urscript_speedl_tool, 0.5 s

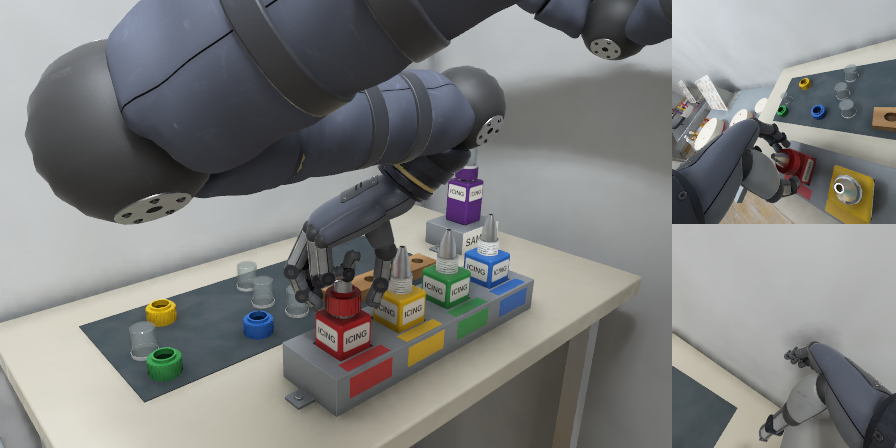R 35 60 957, 0 100 0, -70 0 72, 96, tips 15 -12 123, 21 106 124, 4 106 125, -13 107 122, -28 104 102. L 10 273 537, 0 100 0, 100 0 -4, 44, tips 15 -17 124, 24 -76 125, 6 -76 125, -10 -40 66, -22 -39 60. Camera 374, 0 34 94, 100 0 0

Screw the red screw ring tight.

speedl(in_tool([0.000, 0.000, 0.000, 0.00, 0.00, 0.00]), a=5) # right
rq_move(0) # right
set_thumb([0.000, 0.000, 0.000]) # right
set_index([0.000, 0.000, 0.000]) # right
set_middle([0.000, 0.000, 0.000]) # right
set_ring([0.000, 0.000, 0.000]) # right
set_little([0.000, 0.000, 0.000]) # right
speedl(in_tool([0.002, -0.001, 0.000, 0.00, 0.00, 0.03]), a=5) # left
rq_move(167) # left
set_thumb([0.000, -0.011, 0.000]) # left
set_index([0.000, 0.014, 0.000]) # left
set_middle([0.000, 0.010, 0.000]) # left
set_ring([0.000, 0.000, 0.000]) # left
set_little([0.000, 0.000, 0.000]) # left
